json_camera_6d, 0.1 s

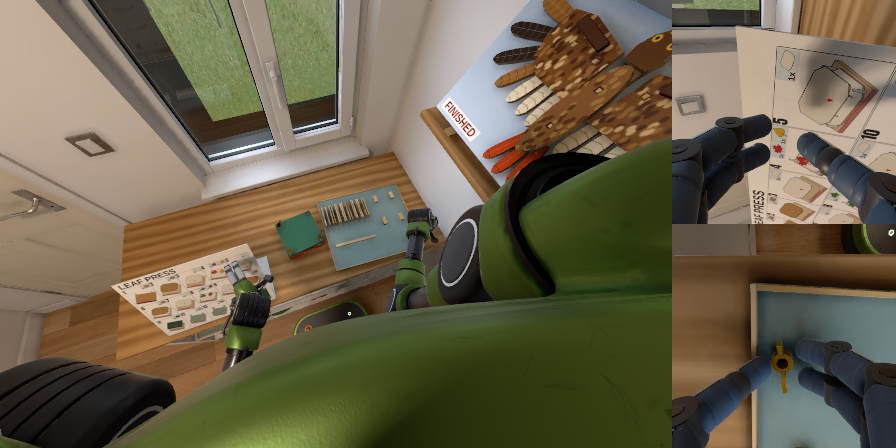R 367 52 1018, 0 43 90, -91 37 -18, 17, tips 0 -18 145, 12 17 147, -12 17 147. L -327 151 726, -60 -48 64, 13 73 67, 18, tips 0 18 146, 12 -17 146, -12 -17 147. Base. Head -20 64. Camera 1771, 0 -43 -90
{"right": {"position": [0.367, 0.052, 1.018], "rotation": [0.412, 0.821, -0.395, -0.911, 0.371, -0.178], "gripper": 0.017, "thumb": [0.000, -0.018, 0.145], "index": [0.012, 0.017, 0.147], "middle": [-0.012, 0.017, 0.147]}, "left": {"position": [-0.327, 0.151, 0.726], "rotation": [0.788, -0.488, 0.375, 0.130, 0.728, 0.674], "gripper": 0.018, "thumb": [0.000, 0.018, 0.146], "index": [0.012, -0.017, 0.146], "middle": [-0.012, -0.017, 0.147]}, "base": [0.000, 0.000, 0.000], "head": [-0.343, 1.125]}

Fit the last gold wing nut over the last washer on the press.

{"right": {"position": [0.361, 0.054, 1.017], "rotation": [0.412, 0.821, -0.395, -0.911, 0.371, -0.179], "gripper": 0.021, "thumb": [0.000, -0.021, 0.147], "index": [0.012, 0.017, 0.147], "middle": [-0.012, 0.017, 0.147]}, "left": {"position": [-0.327, 0.151, 0.726], "rotation": [0.788, -0.489, 0.375, 0.130, 0.727, 0.674], "gripper": 0.018, "thumb": [0.000, 0.017, 0.145], "index": [0.012, -0.017, 0.146], "middle": [-0.012, -0.017, 0.147]}, "base": [0.000, 0.000, 0.000], "head": [-0.342, 1.125]}
